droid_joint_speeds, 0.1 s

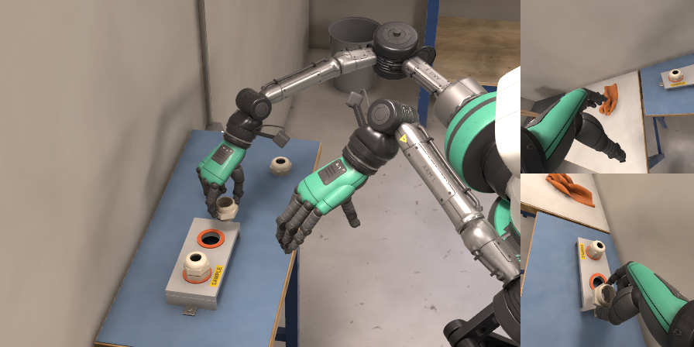R joints -34 105 38 94 111 -48 -16, 550 -390 99, -1 0 -100, 90 43 -1, 27, tips 15 18 124, 15 74 125, 6 45 63, -10 42 57, -22 41 51. L joints 130 23 -80 94 84 -98 70, 487 0 344, 0 0 -100, -100 0 0, 96, tips 15 12 123, 21 -106 124, 4 -106 125, -13 -107 122, -28 -104 102. Torso joints 210. Camera 845 957 1243, -21 -76 -61, -96 29 -3

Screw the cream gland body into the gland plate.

[-0.56, 0.52, 0.39, -0.68, 0.95, -0.19, -1.18, 0.88, 0.000, 0.000, 0.000, 0.000, 0.000, 0.000, 0.000, 0.000, 0.000, 0.000, 0.000, 0.000, 0.000, 0.000, 0.000, 0.03, -0.01, 0.01, -0.02, 0.01, -0.02, -0.01, 0.00, 0.000, 0.000, 0.000, 0.000, 0.000, 0.000, 0.000, 0.000, 0.000, 0.000, 0.000, 0.000, 0.000, 0.000, 0.000, -0.010]
